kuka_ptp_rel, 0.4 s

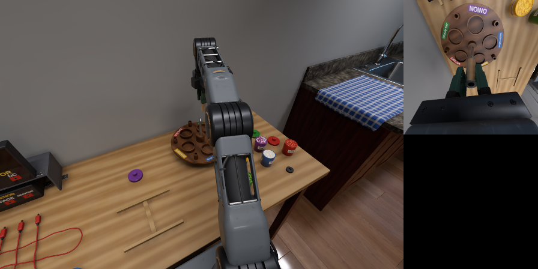R joints 19 42 43 0 95 70, 599 -183 272, 0 0 -100, -100 -2 0, 21. Torso joints 475. Base. Camera 15 128 660, 67 -34 -66, -46 -89 0

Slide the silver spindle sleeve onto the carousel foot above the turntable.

PTP_REL {A1 -0.98, A2 -3.01, A3 10.09, A4 0.00, A5 -7.09, A6 0.96}
GRIP(11.8)
